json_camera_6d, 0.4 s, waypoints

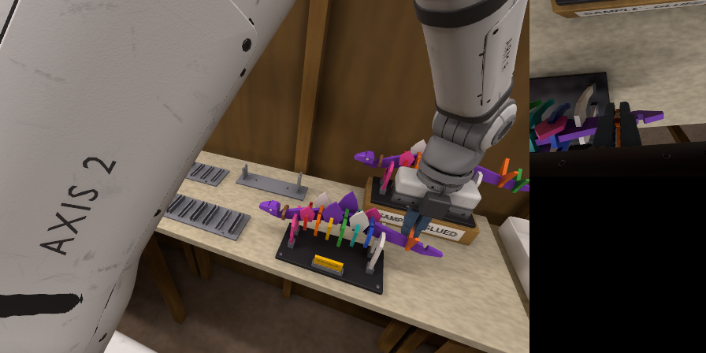R 274 101 469, -1 79 61, 93 23 -29, 5. Base. Camera 471, 1 -79 -61
{"arm": {"position": [0.274, 0.101, 0.469], "rotation": [0.369, -0.562, 0.741, 0.929, 0.230, -0.289], "gripper": 0.005}, "base": [0.000, 0.000, 0.000]}

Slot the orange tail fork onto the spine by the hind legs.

{"arm": {"position": [0.274, 0.102, 0.469], "rotation": [0.369, -0.558, 0.743, 0.929, 0.232, -0.287], "gripper": 0.020}, "base": [0.000, 0.000, 0.000]}
